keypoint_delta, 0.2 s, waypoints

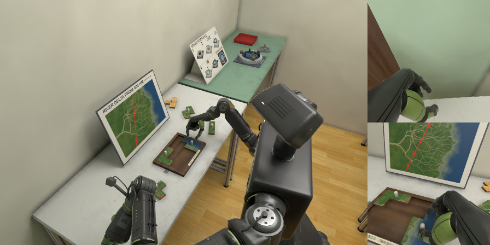R 48 912 999, -27 86 -44, -86 0 52, 21, tips 16 22 124, 15 72 125, 6 42 72, -10 41 63, -21 38 57. L -258 862 438, -48 87 12, 22 -1 98, 16, tips 15 -25 125, 16 -68 126, 6 -43 75, -10 -40 66, -21 -39 59. Base. Camera 983, 0 64 77, 100 0 0

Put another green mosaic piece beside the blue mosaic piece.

R518483506479502509493502513t500500500i500500500m500501502r500500501l500500502 L500500500500500495502500504t500500500i500500500m500500500r500500500l500500500 B500500500
